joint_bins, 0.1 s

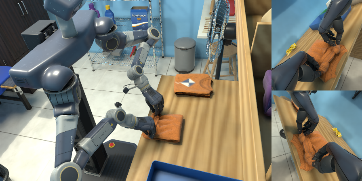R joints 65 59 -122 129 17 -55 47, 348 -72 39, 8 6 -99, 80 59 10, 0, tips 17 40 125, 22 55 126, 8 52 127, -13 47 122, -28 48 109. L joints 51 68 -125 129 8 -62 74, 349 61 41, 10 -6 -99, -87 49 -11, 1, tips 16 -41 125, 21 -58 126, 4 -55 126, -12 -50 122, -27 -52 110. Torso joints 555. Base. Camera 605 -729 922, -30 70 -65, 95 30 -12

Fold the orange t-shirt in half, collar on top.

128 128 128 128 128 128 128 0 126 121 134 128 134 131 128 132 130 128 132 129 127 132 129 128 128 128 128 128 128 128 0 127 134 130 129 124 130 128 124 129 127 125 129 127 125 128 128 128 128 128
